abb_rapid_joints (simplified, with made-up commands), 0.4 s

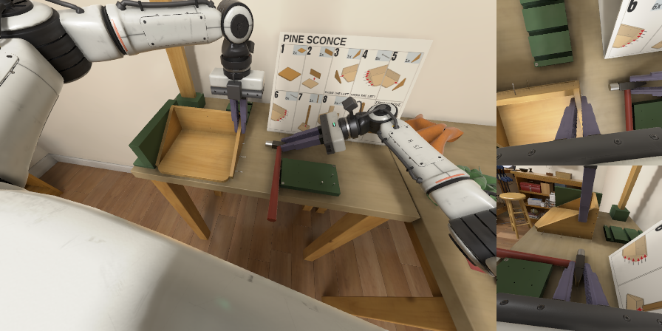R joints 64 15 -58 51 -66 75 -79, 557 46 19, -16 85 -50, 98 18 0, 21. L joints 103 36 -99 85 100 -89 58, 524 192 73, 1 -1 -100, 17 -99 1, 10. Torso joints 293. Base. Head 20 52. Camera 140 25 415, 58 21 -79, 34 -94 0
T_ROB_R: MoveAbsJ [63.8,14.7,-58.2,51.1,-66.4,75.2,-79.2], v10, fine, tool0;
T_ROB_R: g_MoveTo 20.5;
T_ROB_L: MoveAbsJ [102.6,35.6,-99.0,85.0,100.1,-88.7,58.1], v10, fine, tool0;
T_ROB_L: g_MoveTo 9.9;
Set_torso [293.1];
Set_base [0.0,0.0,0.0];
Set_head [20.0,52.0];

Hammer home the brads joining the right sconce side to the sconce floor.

T_ROB_R: MoveAbsJ [63.5,8.8,-60.7,53.5,-69.2,68.8,-73.5], v200, fine, tool0;
T_ROB_R: g_MoveTo 0.0;
T_ROB_L: MoveAbsJ [102.4,36.1,-99.1,85.4,99.9,-88.4,58.0], v10, fine, tool0;
T_ROB_L: g_MoveTo 0.0;
Set_base [0.0,0.1,0.0];
Set_head [19.9,52.0];
